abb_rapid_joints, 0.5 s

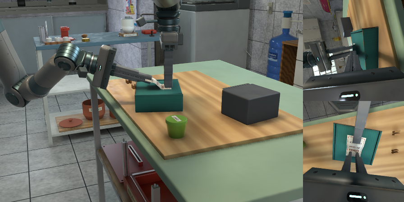R joints 92 0 -106 67 -82 76 -104, 662 79 80, -1 0 -100, 18 98 0, 15. L joints 9 20 -38 131 -19 -64 -52, 598 93 94, 94 -18 -29, -29 5 -96, 0. Torso joints 717. Base. Camera 403 -947 377, 18 93 -32, 98 -20 -2
T_ROB_R: MoveAbsJ [92.0,-0.1,-106.2,67.3,-81.5,76.0,-103.7], vmax, fine, tool0;
T_ROB_R: g_MoveTo 15.4;
T_ROB_L: MoveAbsJ [9.0,19.6,-38.1,131.2,-19.3,-64.0,-52.1], vmax, fine, tool0;
T_ROB_L: g_MoveTo 0.2;
Set_torso [717.0];
Set_base [0.0,0.0,0.0];

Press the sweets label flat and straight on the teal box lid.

T_ROB_R: MoveAbsJ [91.7,-0.1,-106.5,67.2,-81.8,75.7,-103.7], vmax, fine, tool0;
T_ROB_R: g_MoveTo 15.6;
T_ROB_L: MoveAbsJ [9.0,19.6,-38.1,131.3,-19.2,-64.1,-52.1], vmax, fine, tool0;
T_ROB_L: g_MoveTo 13.2;
